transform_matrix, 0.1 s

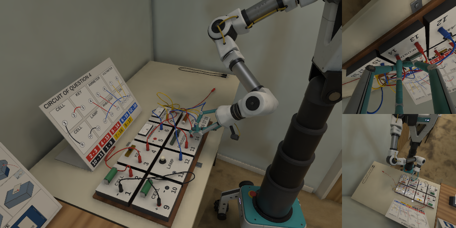R 438 12 81, 70 -26 -67, 72 29 63, 13, tips 0 1 196, 13 9 198, 18 -10 178. Base. Camera 444 753 711, 9 -79 -60, -99 -12 0
matrix: -0.027 0.716 0.698 0.438 0.920 0.291 -0.263 0.012 -0.391 0.635 -0.666 0.081; gripper: 0.013; thumb: 0.000 0.001 0.196; index: 0.013 0.009 0.198; middle: 0.018 -0.010 0.178
base: 0.000 0.000 0.000

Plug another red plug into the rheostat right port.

matrix: -0.030 0.719 0.695 0.437 0.920 0.292 -0.262 0.013 -0.391 0.631 -0.670 0.072; gripper: 0.000; thumb: 0.000 -0.002 0.197; index: 0.002 0.001 0.193; middle: 0.018 -0.011 0.178
